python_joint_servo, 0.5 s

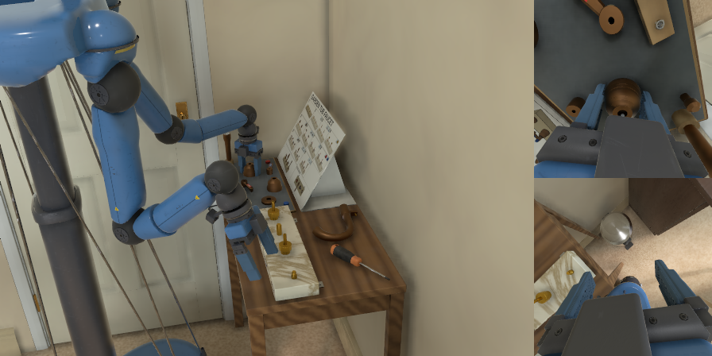R joints 40 -10 140 0 -108 0, 330 -426 219, 29 -24 -93, -64 -77 0, 94. L joints 23 22 67 0 -88 -159, 527 403 22, 0 0 -100, -69 72 0, 54. Torso joints 771. Base. Camera 52 -1477 1009, 24 85 -47, 95 -30 -6
right.servo_j([0.702, -0.168, 2.437, 0.005, -1.883, -0.005])
right.gripper.move(0.094)
left.servo_j([0.395, 0.379, 1.165, -0.005, -1.544, -2.777])
left.gripper.move(0.054)
torso.move(0.771)
base.move(0.000, 0.000, 0.000)

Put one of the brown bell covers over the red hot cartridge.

left.servo_j([0.212, 0.239, 1.473, -0.021, -1.684, -2.595])
left.gripper.move(0.045)
